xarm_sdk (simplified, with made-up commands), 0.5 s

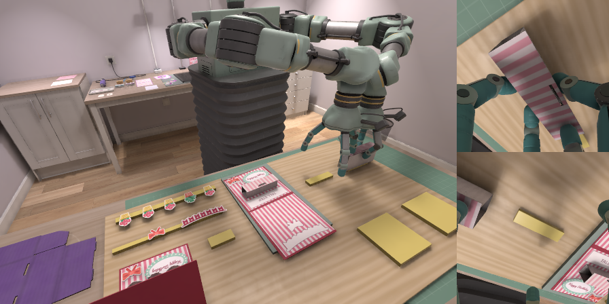R 504 26 94, 0 -7 -100, -6 -100 7, 142, tips 0 -81 147, 70 40 147, -70 40 146. L 497 154 63, 0 0 -100, 100 -7 0, 36, tips 0 30 146, 20 -13 144, -20 -13 145. Base. Camera 850 -472 459, -76 37 -53, 47 88 -6
right.set_servo_cartesian([504.5, 25.7, 93.7, 176.2, -0.2, -3.7])
right.set_gripper_position(850)
right.move_thumb(0.0, -80.7, 146.8)
right.move_index(70.0, 40.1, 146.7)
right.move_middle(-69.8, 40.3, 146.3)
left.set_servo_cartesian([497.0, 154.1, 62.9, -179.9, 0.0, 86.1])
left.set_gripper_position(213)
left.move_thumb(0.0, 29.8, 146.1)
left.move_index(20.1, -13.3, 144.4)
left.move_middle(-19.5, -13.1, 144.6)
base.move(0.0, 0.0, 0.0)

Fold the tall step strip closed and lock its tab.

right.set_servo_cartesian([502.8, 25.7, 89.3, 175.8, -0.2, -3.7])
right.move_thumb(0.0, -80.3, 146.0)
right.move_index(69.8, 39.9, 146.0)
right.move_middle(-69.8, 40.2, 146.3)
left.set_servo_cartesian([497.1, 154.1, 62.2, -179.9, 0.0, 86.1])
left.set_gripper_position(260)
left.move_thumb(0.0, 30.6, 145.7)
left.move_index(25.0, -14.3, 145.8)
left.move_middle(-24.5, -14.1, 146.0)
